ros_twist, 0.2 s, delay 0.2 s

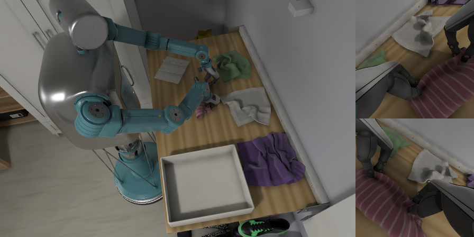R 501 59 801, -27 22 -93, 95 -11 -30, 0, tips 14 38 125, 21 49 125, 5 50 125. L 534 199 800, -40 -8 -91, -90 22 37, 0, tips 14 -37 125, 17 -51 126, 4 -49 126. Base. Camera 305 -713 1915, 1 55 -84, 98 -18 -11

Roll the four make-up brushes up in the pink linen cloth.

right_twist: {linear: {x: 0.000, y: 0.000, z: 0.000}, angular: {x: 0.00, y: 0.00, z: 0.00}}
right_gripper: {position: 0.000}
right_thumb: {thumb_x: 0.000, thumb_y: 0.000, thumb_z: 0.000}
right_index: {index_x: 0.000, index_y: 0.000, index_z: 0.000}
right_middle: {middle_x: 0.000, middle_y: 0.000, middle_z: 0.000}
left_twist: {linear: {x: 0.000, y: 0.000, z: 0.000}, angular: {x: 0.00, y: 0.00, z: 0.00}}
left_gripper: {position: 0.000}
left_thumb: {thumb_x: 0.000, thumb_y: 0.000, thumb_z: 0.000}
left_index: {index_x: 0.000, index_y: 0.000, index_z: 0.000}
left_middle: {middle_x: 0.000, middle_y: 0.000, middle_z: 0.000}
cmd_vel: {linear: {x: 0.000, y: 0.000}, angular: {z: 0.00}}
